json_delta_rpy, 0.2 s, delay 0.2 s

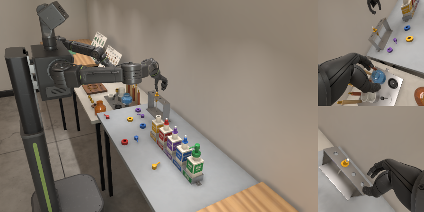R 643 -102 228, -1 -2 -100, 98 17 -1, 31, tips 13 17 104, 20 61 105, 6 61 105, -9 34 55, -18 33 50. L 454 269 203, 0 0 -100, -87 50 0, 45, tips 12 -11 104, 20 -68 105, 5 -68 106, -8 -34 55, -18 -33 50. Base. Camera -51 -1329 829, 44 78 -45, 88 -47 4

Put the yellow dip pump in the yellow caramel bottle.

{"right": {"position": {"x": 7.5, "y": 26.4, "z": -12.4}, "rotation": {"roll": 0.3, "pitch": -0.1, "yaw": 0.0}}, "left": {"position": {"x": 0.0, "y": 0.5, "z": -0.2}}}
